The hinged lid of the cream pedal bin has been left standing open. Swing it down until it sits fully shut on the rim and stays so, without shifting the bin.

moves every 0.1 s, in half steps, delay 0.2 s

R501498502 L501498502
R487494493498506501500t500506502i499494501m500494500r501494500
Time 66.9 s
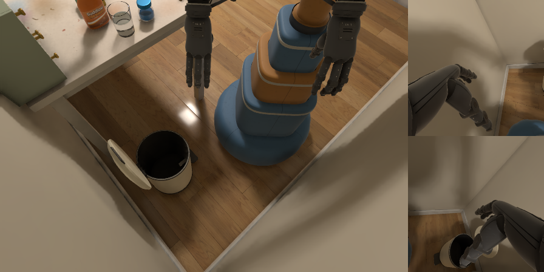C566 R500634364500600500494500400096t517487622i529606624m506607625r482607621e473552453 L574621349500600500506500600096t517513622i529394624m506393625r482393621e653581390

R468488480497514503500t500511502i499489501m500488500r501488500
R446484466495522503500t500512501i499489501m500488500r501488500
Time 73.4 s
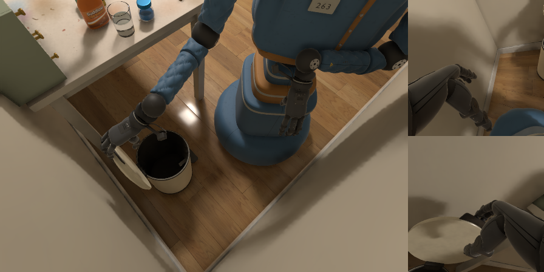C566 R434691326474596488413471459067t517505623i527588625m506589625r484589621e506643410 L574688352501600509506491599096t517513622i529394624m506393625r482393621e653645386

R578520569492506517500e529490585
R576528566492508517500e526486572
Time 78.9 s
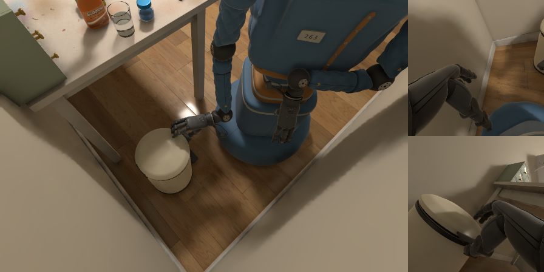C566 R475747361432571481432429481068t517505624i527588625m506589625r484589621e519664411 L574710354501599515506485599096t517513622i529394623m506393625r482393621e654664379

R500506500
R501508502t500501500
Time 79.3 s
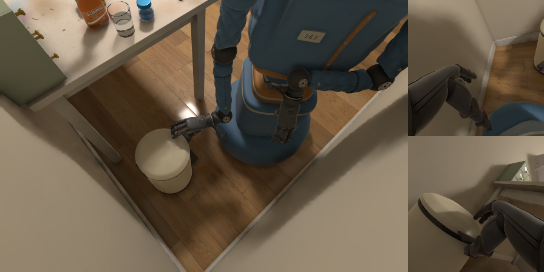C566 R475749361432571481432429481067t517505623i527588625m506589625r484589621e520664408 L574710354501599515506485599096t517513622i529394623m506393625r482393621e654664379

hold
hold
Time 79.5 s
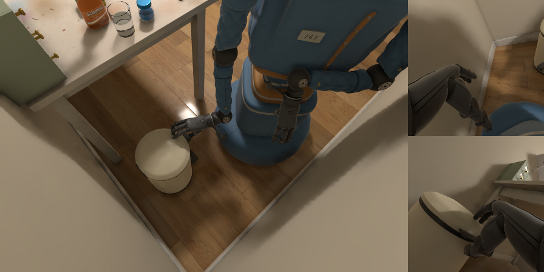C566 R475750361432571481432429481067t517505623i527588625m506589625r484589621e520664407 L574710354501599515506485599096t517513622i529394623m506393625r482393621e654664379

R519496507t500495500i501506500m500505500r500505500
R536490511t500489500i501511500m500511500r499510500
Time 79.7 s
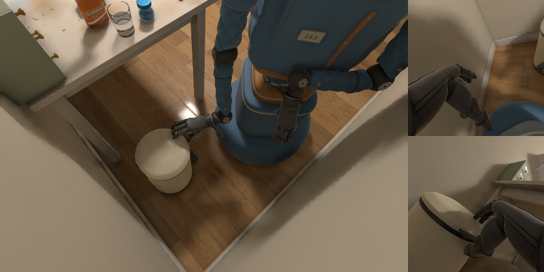C566 R475750361432571481432429481068t517505623i527588625m506589625r484589621e520664407 L574710354501599515506485599096t517513622i529394623m506393625r482393621e654664379

R547474509t500485499i501514499m500516500r499512500
R546454505t500487498i501511498m500513499r499512500
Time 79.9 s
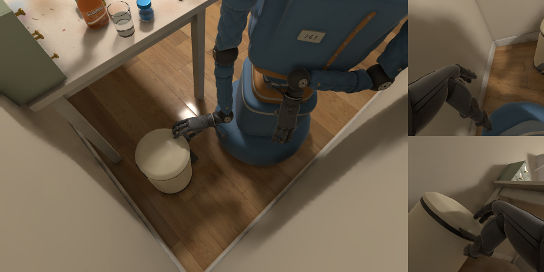C566 R478750362432571481432429481073t517502624i528592625m506591625r483592621e521664407 L574710354501599515506485599096t517513622i529394623m506393625r482393621e654664379

R541430493i501507499m500508500r499509500
R529412482m500503500
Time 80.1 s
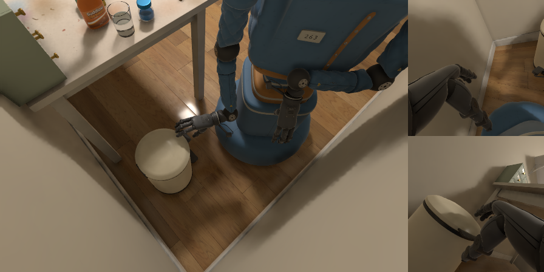C566 R484745363432571482432429481096t517490623i529603624m506604625r482602621e523663415 L574710354501599515506485599096t517513622i529394623m506393625r482393621e654664379

R522416477e473486543
R520430476e474490522
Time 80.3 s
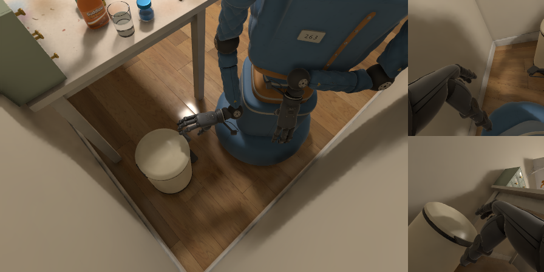C566 R487738361432571482432430481096t517488622i529605623m506607625r482607621e522662419 L574710354501599515506485599096t517513622i529394623m506393625r482393621e654664379

R514458485
R505482495
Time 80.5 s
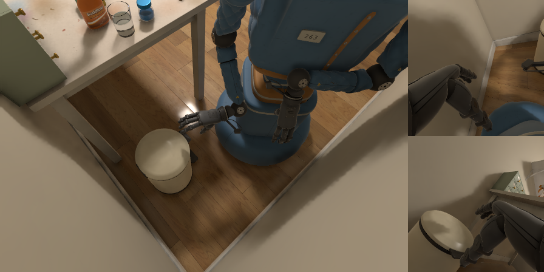C566 R490728358432571482432430481096t517487622i529606623m506607625r482608621e519660426 L574710354501599515506485599096t517513622i529394623m506393625r482393621e654664379

hold
R500498500
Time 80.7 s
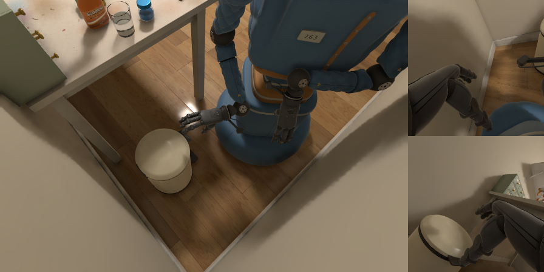C566 R491726357432571482432430481096t517487622i529606623m506607625r482608621e518660426 L574710354501599515506485599096t517513622i529394623m506393625r482393621e654664379

hold
hold
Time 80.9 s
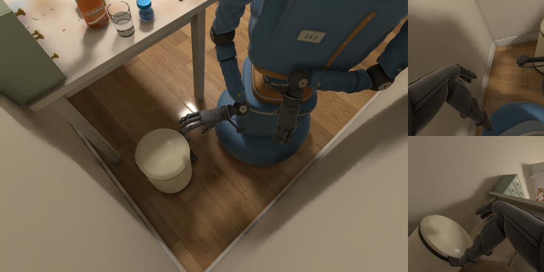C566 R491726357432571482432429481096t517487622i529606623m506607625r482608621e518660427 L574710354501599515506485599096t517513622i529394623m506393625r482393621e654664379

R502498500
R502498499
hold
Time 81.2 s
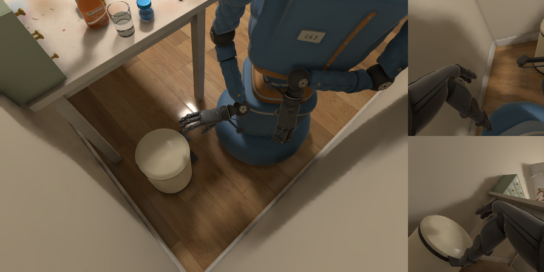C566 R491726357432571481432429481096t517487622i529606623m506607625r482608621e518660426 L574710354501599515506485599096t517513622i529394623m506393625r482393621e654664379

hold
hold
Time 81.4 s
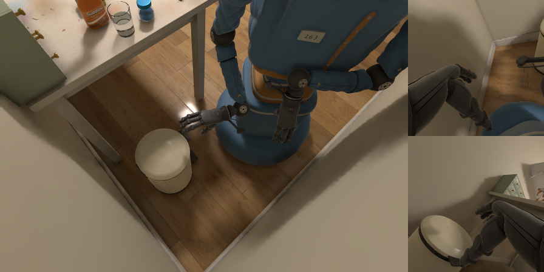C566 R491726357432571481432429481096t517487622i529606623m506607625r482608621e519660426 L574710354501599515506485599096t517513622i529394623m506393625r482393621e654664379

hold
hold
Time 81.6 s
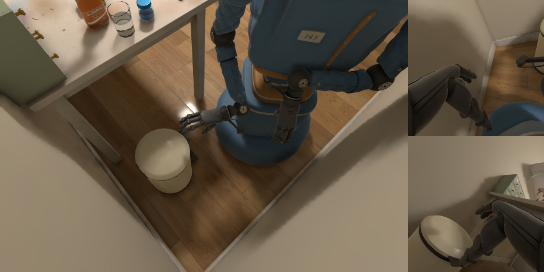C566 R491726357432571481432429481096t517487622i529606623m506607625r482608621e519660426 L574710354501599515506485599096t517513622i529394623m506393625r482393621e654664379

hold
hold
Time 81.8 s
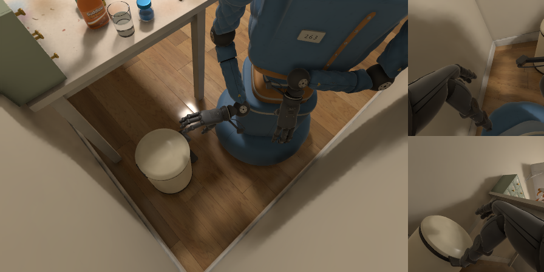C566 R491726357432571481432429481096t517487622i529606623m506607625r482608621e519660426 L574710354501599515506485599096t517513622i529394623m506393625r482393621e654664379

hold
hold
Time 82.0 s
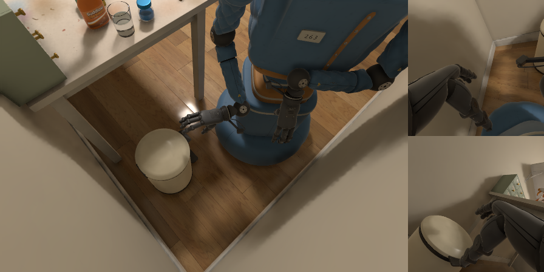C566 R491726357432571481432429481096t517487622i529606623m506607625r482608621e519660426 L574710354501599515506485599096t517513622i529394623m506393625r482393621e654664379

hold
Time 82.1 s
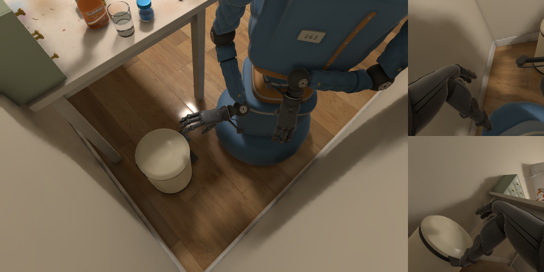C566 R491726357432571481432429481096t517487622i529606623m506607625r482608621e519660426 L574710354501599515506485599096t517513622i529394623m506393625r482393621e654664379

hold
hold
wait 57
done
